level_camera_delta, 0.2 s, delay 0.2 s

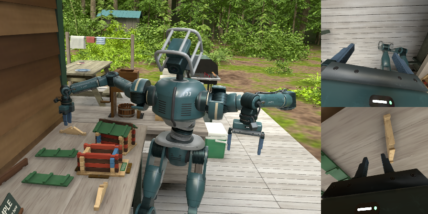R -568 617 1651, 1 100 0, 20 0 98, 37. L 364 484 1048, 0 100 0, -96 0 28, 110. Base. Camera 722, 1 29 96, 100 -4 0

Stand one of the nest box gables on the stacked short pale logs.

R494521563500500501500 L500500500 B500500500
